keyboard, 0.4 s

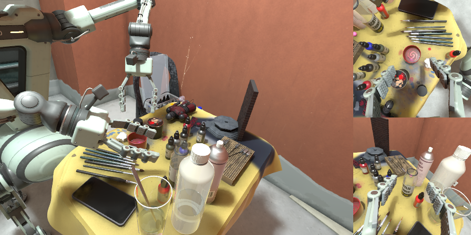R -32 307 358, 91 39 16, 17 0 -99, 73. L -94 330 557, 4 90 -43, -100 0 -9, 83. Camera 461, 5 53 84, 99 -10 0

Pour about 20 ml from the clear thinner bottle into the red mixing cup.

R> a12 r11 s2 L> a1 r18 w8
